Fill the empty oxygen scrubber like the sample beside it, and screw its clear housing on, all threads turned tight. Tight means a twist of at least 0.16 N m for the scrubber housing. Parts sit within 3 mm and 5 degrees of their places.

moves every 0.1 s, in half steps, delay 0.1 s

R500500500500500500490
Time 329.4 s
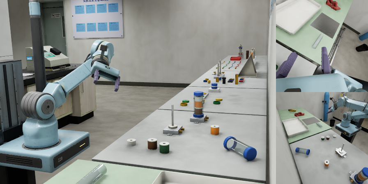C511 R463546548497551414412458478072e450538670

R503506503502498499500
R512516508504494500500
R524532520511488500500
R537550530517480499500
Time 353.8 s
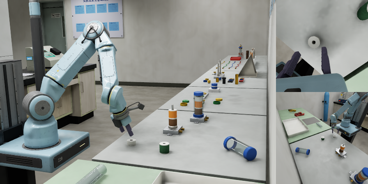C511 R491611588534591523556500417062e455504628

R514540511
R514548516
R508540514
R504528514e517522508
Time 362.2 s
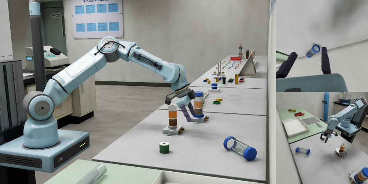C511 R562594598542590492524498597072e470524634

R526514460459436505500e520524487
R527514462457436506500e522526486
R524514461456436509500e521524484
R522514462458438510500e520526487
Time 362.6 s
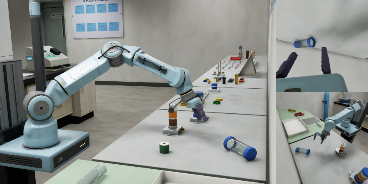C511 R567597589544588484476529592072e475529630

R524514461458438510500e521526482
R526516460455436513500e521530484
R524516461456438515500e522528480
R527516462456438515500e520524476
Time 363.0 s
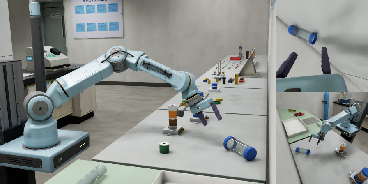C511 R573600581545586476435550558072e480535626

R528518459456438515500e521532478
R529522461455440518500
R529526461456442519500
R528528464461446520500
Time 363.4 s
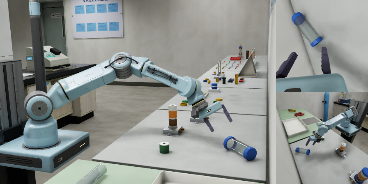C511 R579604573547583469414550505072e484542620

R525530467466454517500
R521526478474468511500
R512518488485482506500
R507508495495492502500
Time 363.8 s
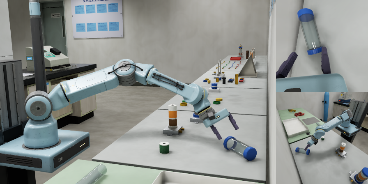C511 R584610567547581464413537468072e488549615

hold
hold
hold
hold
R505512496
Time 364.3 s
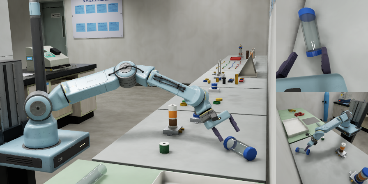C511 R584611566547580464413536466072e488549615

R513526490500502500500
R522540486
R528542485500504500492
R527536488
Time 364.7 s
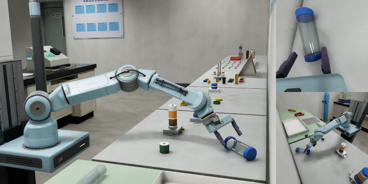C511 R587616564547580463413536467072e490555612

R523524492
R512508497
R504502498
hold
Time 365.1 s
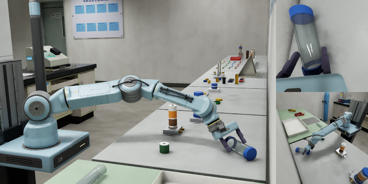C511 R592621563546580463412536468064e492564606

R500500500500500500482
hold
hold
hold
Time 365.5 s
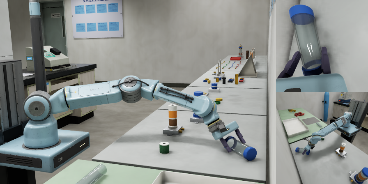C511 R592621563547580463412536468051e492564606

hold
hold
R500502500500500500493
R500502500500500500504
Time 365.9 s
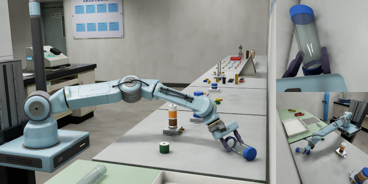C511 R592621563547580463412536468051e492564606

hold
hold
hold
hold
R498488501499502503500
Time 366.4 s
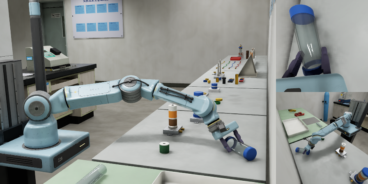C511 R592621563547580463412536468051e492564606

R493476503499508503500
R475470509501522506500
R455474518500536511500
R441482524499544513500
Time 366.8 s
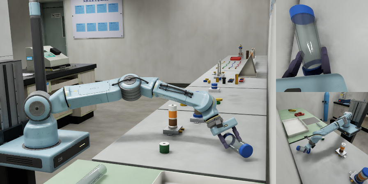C511 R587616564536583457407532482051e491562611

R433490527500548515500
R431494528500550515500
R431496528498550516500
R428496530498550516500
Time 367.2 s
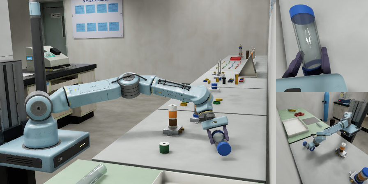C511 R574615570514585449403523513051e490562619

R431498528500548515500
R445506524501540513500
R462518517500530511500
R478524510
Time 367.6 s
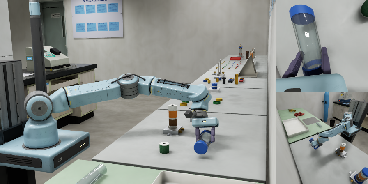C511 R560616576487585450412513545051e489565624

R492522501499504503500
R498512501
hold
R500500500
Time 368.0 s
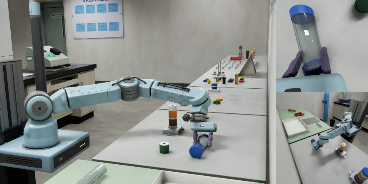C511 R559619576485585450412512546051e489567624

hold
R500500500500500500510
hold
hold
hold
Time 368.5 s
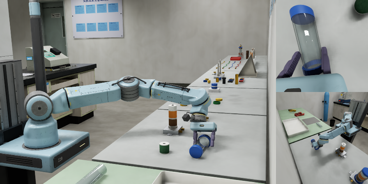C511 R559619576485585450412512546061e489567624

R500500500502500499500
R499502498508500494500
R496502495517498490500
R493504494530496484500
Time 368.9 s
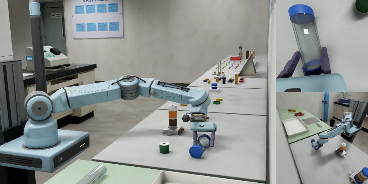C511 R559620576488589455412512547061e489563625

R492504492540494478500
R493504488546494475500
R493502488546494475500
R494502487544494476500
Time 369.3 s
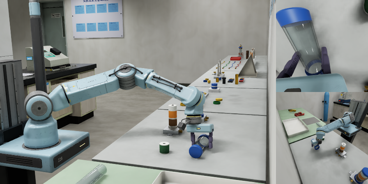C511 R557621573504598482412512546061e487552622

R493500490546496475500e495456450
R494498487546496475500e501476452
R497498488544494476500e503490453
R500498489535496480500e505498461
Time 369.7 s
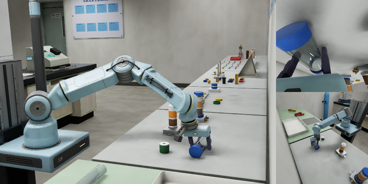C511 R556621571523595520412512547061e486542609

R499498492524498485486e504504474
R499498498512498493500e503506488
hold
R500500500
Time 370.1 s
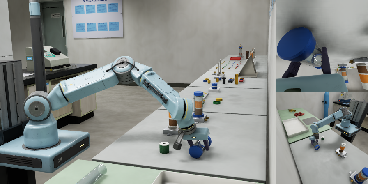C511 R556621570529591531412513547051e487543606

R500500500500500500493
hold
R500500500500500500504
hold
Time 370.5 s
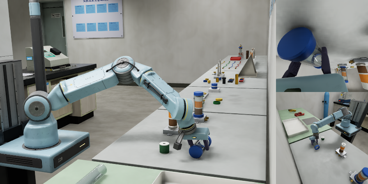C511 R556621570529591531412513547050e487543606

hold
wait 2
R500488500501502502500
R500470500503504501500
R501444502510518502500
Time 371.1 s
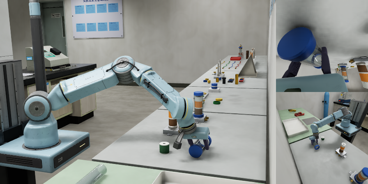C511 R556618570529591531413511548050e486541606

R499428503518534505500e490478517
R497422512526550510500e490480526
R493430523533562516500
R489440529539566518500
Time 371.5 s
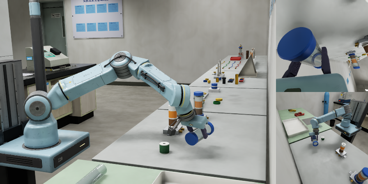C511 R555604572534587535431498572050e484537609

R487450534540566517500
R485458540541564519500
R482462543542562521500
R482468543545562524500
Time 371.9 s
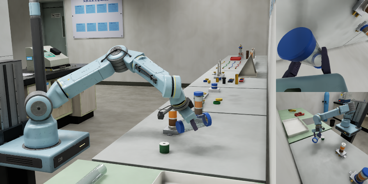C511 R551593581543580543481461590050e479530618

R482470543546560526500
R481472546546558526500
R479472546549558527500
R479472546551554528500
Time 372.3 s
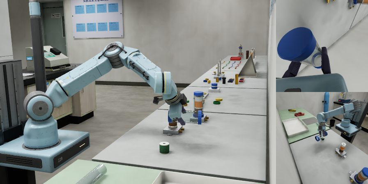C511 R547586591549572549529433569050e475527627

R481474546551552528500
R481474546552552529500
R479472546553550531500
R479472546553548531500
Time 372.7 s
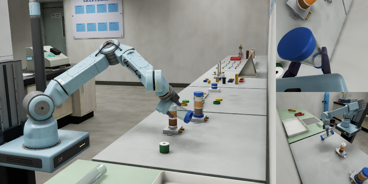C511 R543581599555563555560425527050e471525633

R481474546556546532500
R480474548558544533500
R478472545559542535500
R479472546559540535500
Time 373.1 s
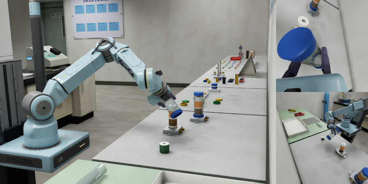C511 R538575611561552560578446468050e463522643

R481472546559538535500
R482476543557532534500
R483478536551528532500
R487482525536520523500
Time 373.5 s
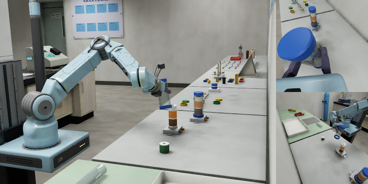C511 R534570619564543563575483436050e458520648

R492490517524512514500
R497496508511506506500
hold
hold
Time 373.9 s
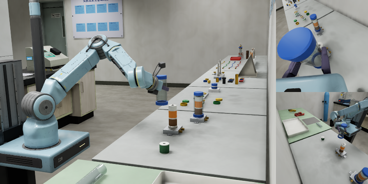C511 R533568622566539564570500428050e455519651

R500500500
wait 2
R509500511
R521502523
R533504536503500501500
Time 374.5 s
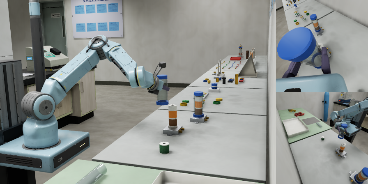C511 R535568625566539564570500428050e456522653

R543502542
R547504547
R544506546
R532514532
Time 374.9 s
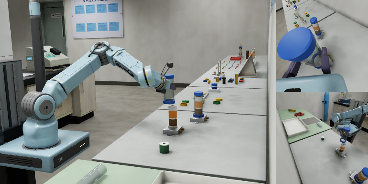C511 R545569634565539565570501429050e457530659

R516526517
R505538507
R501546502
R500558500501500502500
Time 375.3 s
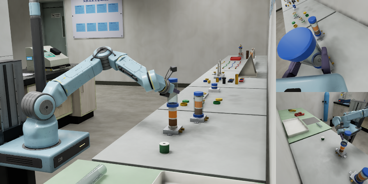C511 R547575637566539565570501429050e459534660

R499564498
R499570498
R499566498
R500558500e515524495
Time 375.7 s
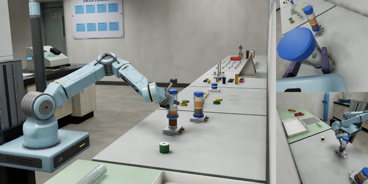C511 R547590637565539565570501429050e462541661

R500550500e514506487
R499534498e510500489
R498520501
R498508501
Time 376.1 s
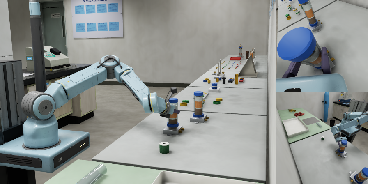C511 R547599637565539565570501429050e465545659

hold
hold
R500504500500500500522
hold
hold
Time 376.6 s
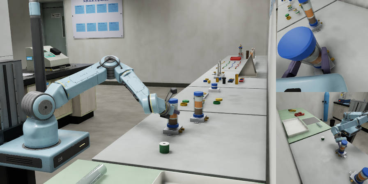C511 R547600637566539565570501429061e466546659

hold
hold
hold
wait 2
R507496497496500506500
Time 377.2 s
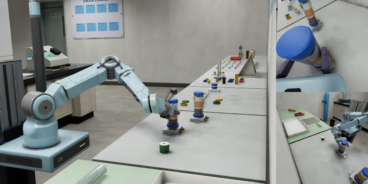C511 R547600637566539565570501429072e466546659

R513490494489500514500
R511480495475498527500
R501472497460498539500
R497468497453498547500
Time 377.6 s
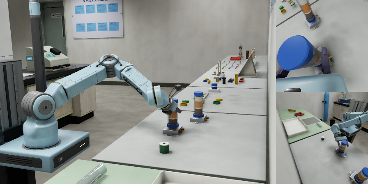C511 R549597636558556559570502429072e465543659

R496472495450500550500
R496474495450500550500
R495480498451496548500
R499486498449480544500
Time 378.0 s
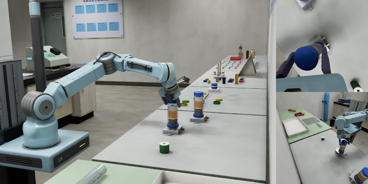C511 R548590635527592528571501429072e463540660

R503494503450460540500
R507498512459432527500
R507500521472410515500
R505500526485398505500
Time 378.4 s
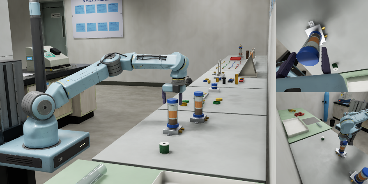C511 R549589637501600502595500469072e469541652

R501500532496392500500
R496500535502390499500
R489500533502390499500
R482500530500390500500
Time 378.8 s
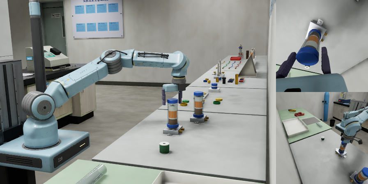C511 R549589643500600500592500539072e468538651

R476500526500388500500
R473500518502392499500e475454493
R471498513502392499500e474450490
R467498506500390500500e475452487
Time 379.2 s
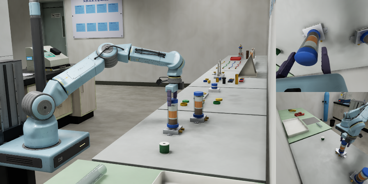C511 R544589648500600500533500594072e464530651

R465500500500390500500e475452483
R466500493502390499500e477450473
R470498487501392497500e481452467
R475498483499398498500e487458464
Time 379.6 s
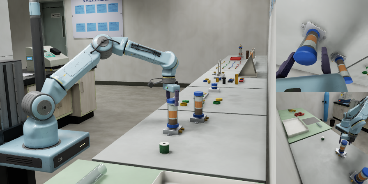C511 R537589648500600501452499588072e459519647

R480498480500404500500e492466466
R487500481500430500500e494480481
R493500488500456500500e495492498
R496500495500480500500e497500503
